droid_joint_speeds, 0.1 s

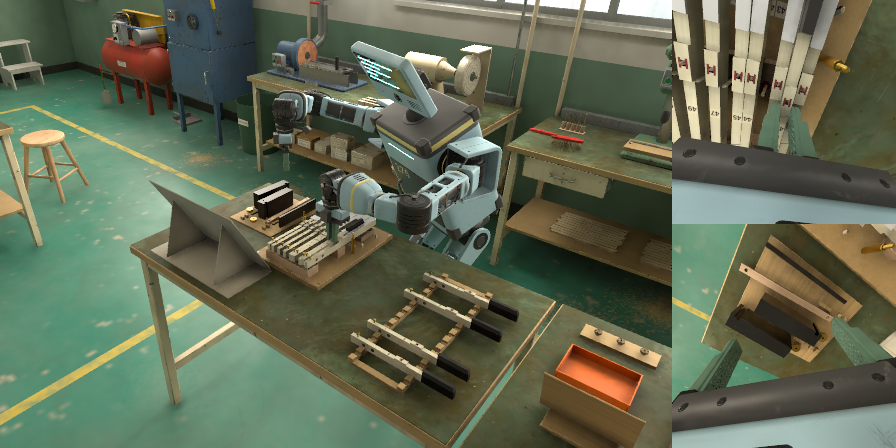R joints 126 54 -84 104 -81 102 -108, 490 -288 222, 0 0 -100, 35 94 0, 110. L joints 113 29 -89 103 87 -90 98, 482 104 98, 0 0 -100, -41 91 0, 12. Torso joints 411. Base. Camera 1156 1461 1032, -39 -77 -50, -90 44 1

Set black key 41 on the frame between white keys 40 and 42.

[0.00, 0.00, 0.00, 0.00, 0.00, 0.00, 0.00, 0.00, -0.03, 0.00, -0.02, 0.00, -0.03, 0.03, 0.00, 1.00, 0.000, 0.000, 0.000, 0.00]
